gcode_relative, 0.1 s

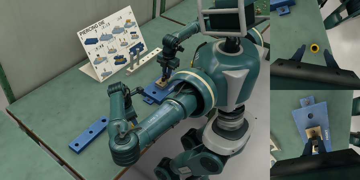R 338 -78 907, 0 0 -100, -100 1 0, 17. L 261 278 917, -17 -29 -94, -86 51 0, 63. Base. Camera -256 884 1834, 47 -56 -68, -76 -65 0

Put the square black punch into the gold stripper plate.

T1 G91 G1 X-0.3 Y0.2 Z-0.4 A-0.2 B-0.1 C0.0 S9.9
